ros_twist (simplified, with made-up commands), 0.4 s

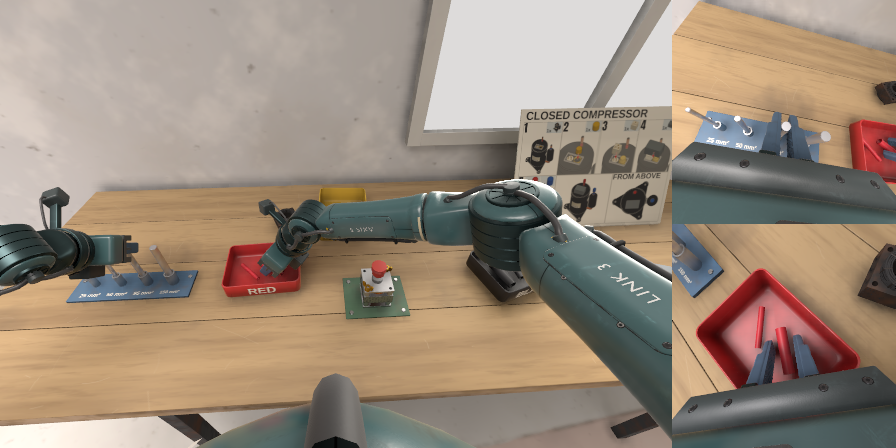R 533 149 20, 23 50 -84, 90 -44 -1, 27. L 499 412 112, 71 6 -70, 6 -100 -2, 10. Base. Head 0 42. Camera 113 0 524, 74 0 -67, 0 -100 0

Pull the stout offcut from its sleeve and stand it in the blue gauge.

right_twist: {linear: {x: 0.000, y: 0.000, z: 0.020}, angular: {x: 0.00, y: 0.00, z: 0.00}}
right_gripper: {position: 0.027}
left_twist: {linear: {x: -0.002, y: 0.000, z: -0.011}, angular: {x: 0.00, y: 0.00, z: 0.00}}
left_gripper: {position: 0.000}
cmd_vel: {linear: {x: 0.000, y: 0.000}, angular: {z: 0.000}}
head: {pan: 0.00, tilt: 0.00}
